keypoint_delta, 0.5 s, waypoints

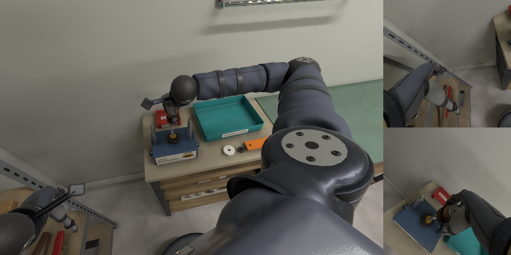R -78 460 439, 0 100 0, -44 0 90, 42, tips 16 16 124, 21 72 126, 4 74 125, -12 67 122, -28 68 110. L -340 484 112, 0 100 0, 68 0 -73, 96, tips 15 12 123, 21 -106 124, 4 -106 125, -13 -107 122, -28 -104 102. Base. Head -43 50. Camera 685, 0 77 64, 100 0 0

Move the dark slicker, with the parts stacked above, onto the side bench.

R589474536490500512509500488t499518497i499489498m500492498r500500500l500501500 L501500500 B500500500
